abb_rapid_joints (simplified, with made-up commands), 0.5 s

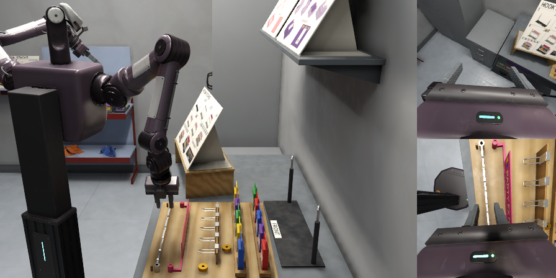R joints 19 128 -140 127 35 16 45, -17 -432 126, 33 10 -94, 31 -95 1, 34. L joints 143 58 -122 96 -53 31 97, 587 222 510, 48 -50 -72, -72 -69 0, 110. Torso joints 852. Base. Camera -1174 -1015 827, 89 32 -33, 34 -94 0
T_ROB_R: MoveAbsJ [19.2,127.6,-139.8,126.9,35.4,15.5,44.5], v10, fine, tool0;
T_ROB_R: g_MoveTo 33.7;
T_ROB_L: MoveAbsJ [143.1,58.4,-121.8,96.4,-53.2,31.3,96.7], v10, fine, tool0;
T_ROB_L: g_MoveTo 110.0;
Set_torso [852.0];
Set_base [0.0,0.0,0.0];

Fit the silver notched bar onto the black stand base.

T_ROB_R: MoveAbsJ [18.0,124.2,-134.6,128.2,28.9,4.9,46.1], v50, fine, tool0;
T_ROB_L: MoveAbsJ [143.0,58.4,-121.8,96.3,-53.1,31.4,96.7], v10, fine, tool0;
